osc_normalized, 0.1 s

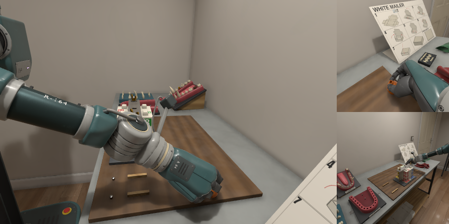R 596 -517 874, 66 33 -68, 44 -90 -1, 1, tips 15 35 124, 16 57 125, 6 44 70, -10 40 62, -21 39 57. Camera 378 -785 1151, 34 88 -34, 94 -35 5

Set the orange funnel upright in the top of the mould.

[0.021, 0.006, 0.010, -0.050, 0.104, -0.001, 1.00, 0.000, 0.000, 0.000, 0.000, 0.000, 0.000, 0.000, 0.000, -0.007, 0.000, 0.000, 0.000, 0.000, 0.000, 0.000]
